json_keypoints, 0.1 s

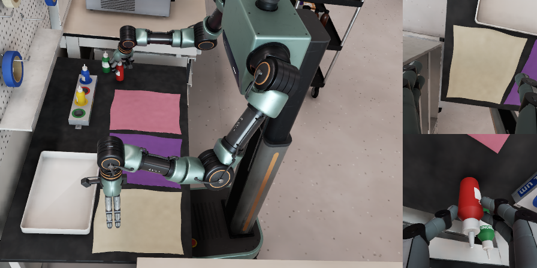R 465 -471 80, 14 -33 -93, 92 39 0, 28, tips 0 -23 145, 12 22 146, -12 22 146. L 519 334 209, 0 0 -100, 0 -100 0, 126, tips 0 75 145, 12 -74 147, -12 -74 147. Base. Camera 515 1025 1288, -22 -65 -73, -98 17 14
{"right": {"points": [448.5, -431.2, 192.2, 442.9, -480.4, 80.3, 487.3, -461.7, 80.2], "thumb": [0.0, -23.4, 145.2], "index": [11.5, 22.2, 146.2], "middle": [-11.5, 21.5, 146.5]}, "left": {"points": [518.8, 334.2, 329.4, 518.5, 261.2, 209.4, 518.5, 407.3, 209.4], "thumb": [0.0, 75.2, 145.4], "index": [11.5, -74.1, 146.5], "middle": [-11.5, -74.1, 146.5]}, "base": [0.0, 0.0, 0.000]}

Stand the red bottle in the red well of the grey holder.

{"right": {"points": [464.0, -421.2, 226.4, 465.2, -467.5, 114.5, 495.9, -454.6, 114.4], "thumb": [0.0, -12.8, 142.2], "index": [11.5, 13.2, 144.2], "middle": [-11.5, 12.6, 144.5]}, "left": {"points": [518.4, 334.2, 329.6, 518.2, 261.1, 209.6, 518.2, 407.2, 209.6]}}
